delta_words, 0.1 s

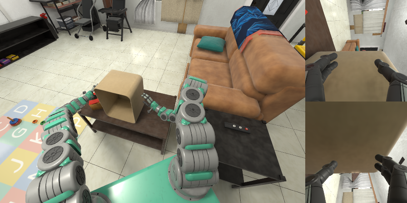R -75 768 678, -77 -9 63, 1 -99 -13, 90, tips 0 -54 145, 12 53 147, -12 53 147. L -482 768 799, 53 9 85, 13 -99 3, 89, tips 0 54 146, 12 -53 147, -12 -53 147. Camera 1027, 0 76 64, 100 0 0

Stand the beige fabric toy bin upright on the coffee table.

R down 1 tipaway 1 open 1t500500500i500500500m500500500 L right 3 down 1 away 3 tipaway 0 open 1t500500500i500500500m500500500
